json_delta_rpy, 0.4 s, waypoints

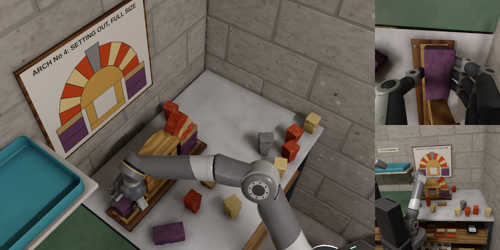R 606 413 103, 18 14 -97, 86 46 23, 51, tips 0 -38 176, 30 36 178, 0 36 178, -30 36 178. Base. Camera -118 476 1376, 59 -25 -77, -40 -92 -1

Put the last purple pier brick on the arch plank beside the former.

{"arm": {"position": {"x": 5.7, "y": -2.3, "z": -8.9}, "rotation": {"roll": 0.6, "pitch": -0.6, "yaw": 0.7}, "grip": 0.24, "thumb": {"thumb_x": 0.0, "thumb_y": 22.1, "thumb_z": -5.9}, "index": {"index_x": 0.0, "index_y": -11.1, "index_z": -2.3}, "middle": {"middle_x": 0.0, "middle_y": -10.8, "middle_z": -2.2}, "ring": {"ring_x": 0.0, "ring_y": -11.8, "ring_z": -2.2}}}
